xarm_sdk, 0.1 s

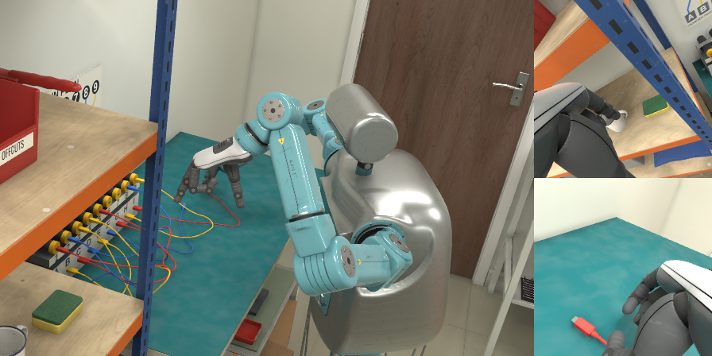R 428 -622 816, 46 -9 -88, -18 -98 0, 14, tips 17 27 106, 17 67 108, 6 44 75. L 475 300 1273, 0 0 -100, -100 0 0, 72, tips 15 12 123, 16 -105 124, 6 -44 74. Base. Camera 565 1471 1938, -14 -88 -46, -99 9 14
right.set_servo_cartesian([427.9, -622.5, 816.4, 179.8, -27.9, -10.6])
right.set_gripper_position(122)
right.move_thumb(17.1, 26.7, 106.3)
right.move_index(17.3, 67.1, 108.3)
right.move_middle(6.5, 43.9, 74.5)
left.set_servo_cartesian([475.3, 299.9, 1272.6, 179.8, -0.1, -90.0])
left.set_gripper_position(636)
left.move_thumb(15.2, 12.3, 123.0)
left.move_index(15.5, -105.4, 123.8)
left.move_middle(6.1, -43.8, 74.3)
base.move(0.0, 0.0, 0.0)

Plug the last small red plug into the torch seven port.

right.set_servo_cartesian([427.8, -622.5, 820.4, 179.7, -26.5, -6.9])
right.set_gripper_position(123)
right.move_thumb(17.0, 26.8, 106.3)
right.move_index(17.3, 67.1, 108.2)
right.move_middle(6.5, 43.9, 74.7)
left.set_servo_cartesian([475.2, 300.1, 1272.5, 179.8, -0.1, -90.0])
left.set_gripper_position(637)
left.move_thumb(15.2, 12.0, 123.1)
left.move_index(15.9, -105.7, 124.2)
left.move_middle(6.1, -43.8, 74.2)
base.move(0.1, 0.2, 0.0)
